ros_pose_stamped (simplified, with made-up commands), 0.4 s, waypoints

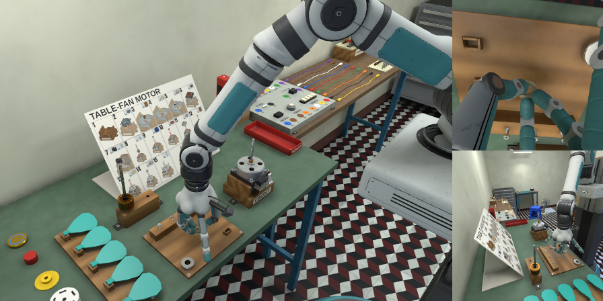R 489 361 48, 0 0 -100, 75 66 0, 11, tips 0 -12 145, 107 -35 134, 8 10 145, -9 12 145, -103 -33 137. Base. Camera 4 819 761, 54 -62 -57, -74 -68 4
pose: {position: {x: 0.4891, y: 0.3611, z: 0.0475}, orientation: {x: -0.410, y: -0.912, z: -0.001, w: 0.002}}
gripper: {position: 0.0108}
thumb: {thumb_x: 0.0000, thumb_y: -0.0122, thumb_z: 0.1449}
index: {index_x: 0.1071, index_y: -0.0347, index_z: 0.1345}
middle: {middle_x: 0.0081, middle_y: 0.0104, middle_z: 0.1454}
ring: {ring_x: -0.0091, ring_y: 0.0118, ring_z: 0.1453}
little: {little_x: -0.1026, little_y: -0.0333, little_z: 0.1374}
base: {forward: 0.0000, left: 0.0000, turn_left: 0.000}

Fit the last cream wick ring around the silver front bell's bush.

pose: {position: {x: 0.4983, y: 0.2841, z: 0.1100}, orientation: {x: -0.423, y: -0.906, z: 0.001, w: 0.002}}
gripper: {position: 0.0000}
thumb: {thumb_x: 0.0000, thumb_y: -0.0036, thumb_z: 0.1400}
index: {index_x: 0.1046, index_y: -0.0335, index_z: 0.1369}
middle: {middle_x: 0.0031, middle_y: 0.0039, middle_z: 0.1409}
ring: {ring_x: -0.0046, ring_y: 0.0063, ring_z: 0.1418}
little: {little_x: -0.0975, little_y: -0.0320, little_z: 0.1402}
base: {forward: -0.0001, left: 0.0000, turn_left: 0.000}
